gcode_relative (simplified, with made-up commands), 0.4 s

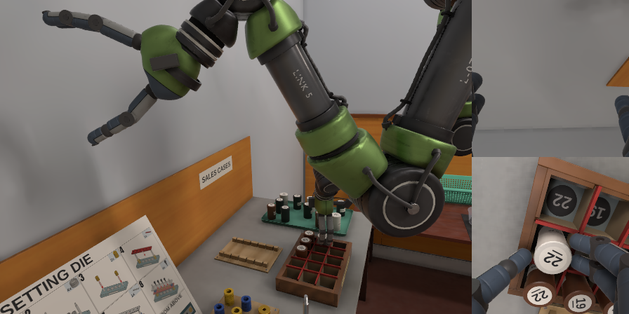R 369 -165 67, -2 3 -100, -36 93 3, 38, tips 0 -27 145, 12 27 147, -12 27 147. L 559 469 601, 88 46 -13, -11 -6 -99, 126, tips 0 75 145, 12 -74 147, -12 -74 147. Base. Camera 201 748 604, 44 -86 -28, -90 -44 -6

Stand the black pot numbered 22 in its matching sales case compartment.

T1 G91 G1 X-0.9 Y-11.6 Z31.8 A0.0 B0.0 C0.0 S39.3
